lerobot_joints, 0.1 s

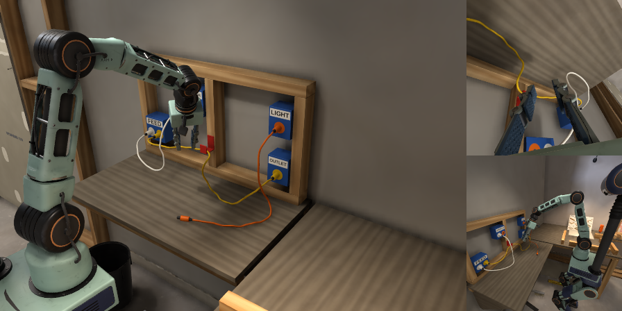R joints -10 14 -7 104 33 48 -73, 549 138 215, 28 39 -88, -83 56 -1, 36. Torso joints 299. Camera -233 -777 776, 66 60 -45, 66 -75 -1
{"j1.pos": -9.9, "j2.pos": 13.8, "j3.pos": -7.3, "j4.pos": 104.4, "j5.pos": 33.1, "j6.pos": 48.2, "j7.pos": -72.5, "grip.pos": 26, "t1.pos": 298.9}

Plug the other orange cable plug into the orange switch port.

{"j1.pos": -4.4, "j2.pos": 15.7, "j3.pos": -6.4, "j4.pos": 105.3, "j5.pos": 35.5, "j6.pos": 52.9, "j7.pos": -87.9, "grip.pos": 26, "t1.pos": 298.9}
